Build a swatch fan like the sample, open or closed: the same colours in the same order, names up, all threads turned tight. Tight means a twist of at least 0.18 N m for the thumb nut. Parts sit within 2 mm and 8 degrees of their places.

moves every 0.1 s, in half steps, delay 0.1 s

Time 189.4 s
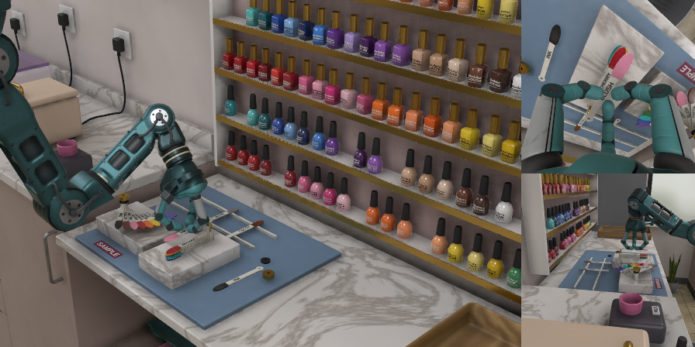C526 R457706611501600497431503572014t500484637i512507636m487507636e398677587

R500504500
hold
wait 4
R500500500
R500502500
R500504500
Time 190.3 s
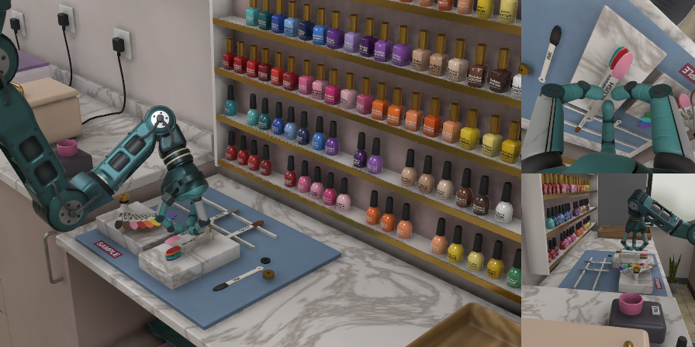C526 R457707610501600497431503572014t500484637i512507636m487507636e398678587

R500506500
hold
hold
hold
R500510500
R500520500
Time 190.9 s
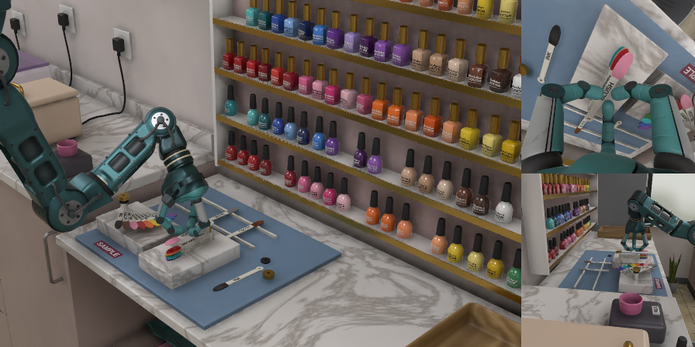C526 R458708610501600497431503572014t500484637i512507636m487507636e398678587

R500522500
R500518500i500499500m500499500
R500512500t500501500
R500504500t500499500i501500500m499500500
Rt500498500i501501500m499501500
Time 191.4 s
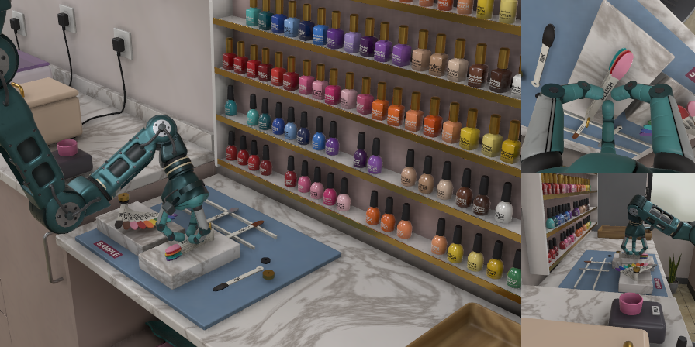C526 R457712610501600497431503572014t500484637i512507636m487507636e396678586

Rt500497500i502501500m498501500
Ri504502500m497502500
hold
hold
hold
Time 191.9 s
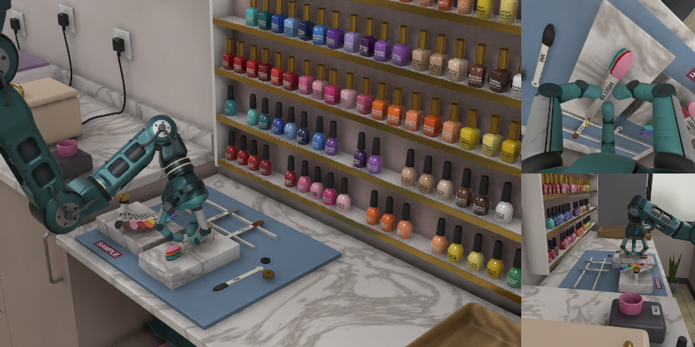C526 R457712610501600497431503572019t500481637i515508636m485509636e396678586

hold
R500486500
R502470504501500498500
R514456519506500487500
R528454541514500476500
R547462569522500469500
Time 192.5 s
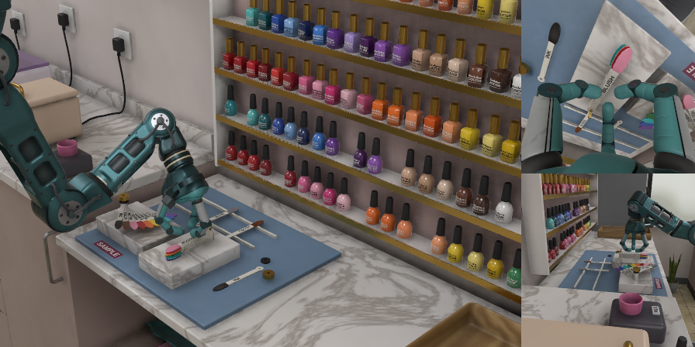C526 R459707612505600499431504572021t500481637i516509636m484509636e397678587

R564480586523502470500
R575512591512502486500
R577540585500502507500
R570552571491502520500
R558550553487502525500
